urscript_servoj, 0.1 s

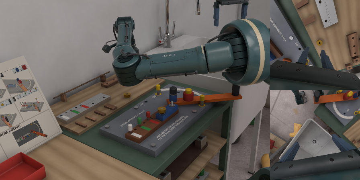R joints 116 8 -95 71 115 -98 63, 481 1 265, 0 0 -100, 0 100 0, 110. L joints 63 65 -51 86 78 -103 -75, 473 443 91, 0 0 -100, 100 0 0, 38. Torso joints 361. Base. Camera -681 700 581, 88 -21 -42, -26 -97 -5
servoj([2.0222, 0.1451, -1.6535, 1.2324, 1.9988, -1.7031, 1.0977]) # right
rq_move(0) # right
servoj([1.0961, 1.1366, -0.8898, 1.4980, 1.3567, -1.7906, -1.3026]) # left
rq_move(167) # left
set_torso([0.361])
set_base([0.000, 0.000, 0.0000])

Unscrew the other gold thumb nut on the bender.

servoj([2.0224, 0.1456, -1.6535, 1.2339, 1.9986, -1.7026, 1.0986]) # right
servoj([1.0284, 1.2788, -0.8670, 1.7114, 1.4491, -1.7639, -1.5896]) # left
